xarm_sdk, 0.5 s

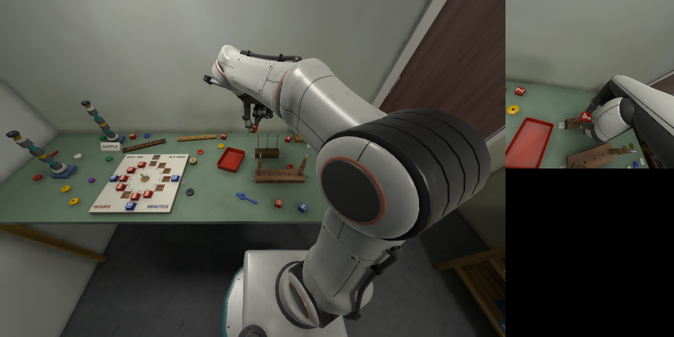R 609 151 984, -1 -1 -100, 84 -55 -1, 9, tips 22 45 176, 22 87 177, 10 64 88, -15 60 80, -31 60 73. Base. Head 0 50. Camera 18 157 1410, 64 0 -77, 0 -100 0
arm.set_servo_cartesian([609.2, 151.3, 983.9, -179.7, 0.7, 56.8])
arm.set_gripper_position(56)
arm.move_thumb(21.5, 45.2, 176.0)
arm.move_index(22.0, 87.2, 177.2)
arm.move_middle(9.6, 63.9, 88.5)
arm.move_ring(-14.6, 60.1, 79.6)
arm.move_little(-31.2, 59.7, 72.5)
base.move(0.0, 0.0, 0.0)
head.move(0.0, 50.0)

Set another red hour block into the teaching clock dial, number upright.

arm.set_servo_cartesian([598.5, 228.0, 963.8, -179.7, 0.2, 78.5])
arm.set_gripper_position(0)
arm.move_thumb(22.3, 57.6, 173.1)
arm.move_index(23.9, 74.6, 174.0)
arm.move_middle(9.6, 64.0, 88.4)
arm.move_ring(-14.9, 60.5, 79.0)
arm.move_little(-30.3, 59.1, 73.0)
base.move(0.0, 0.2, 0.0)
head.move(0.1, 50.1)
